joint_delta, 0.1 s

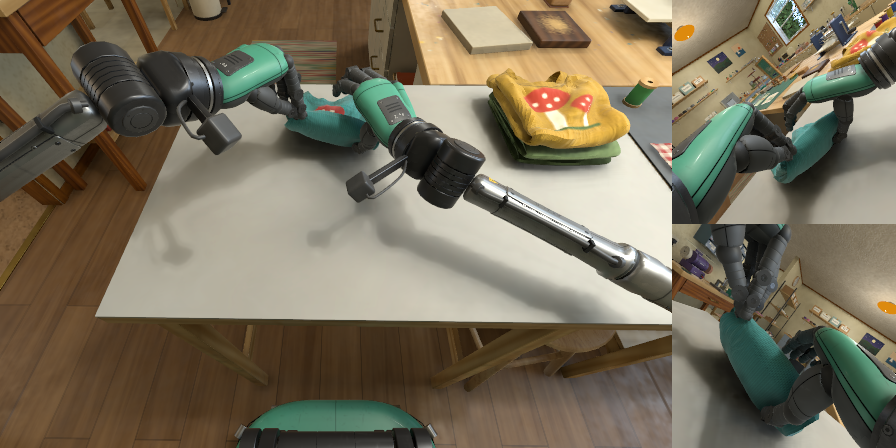R joints 47 42 -57 116 -10 -36 64, 584 -23 912, 63 32 -70, 63 31 71, 77, tips 15 0 124, 21 93 125, 4 93 125, -12 94 122, -27 89 109. L joints 54 53 -47 122 49 -41 22, 540 57 959, 37 -34 -86, -65 57 -50, 0, tips 13 -46 125, 22 -48 125, 3 -52 128, -13 -47 122, -28 -49 110. Torso joints 204. Base. Head 0 46. Camera 153 0 1239, 56 0 -83, 0 -100 0

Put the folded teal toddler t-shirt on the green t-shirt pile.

R496504501499499509501491t500506500i500494500m500495500r500497500l499497500 Lt508457474i495524488m502518490r500500500l500499500 B500500500
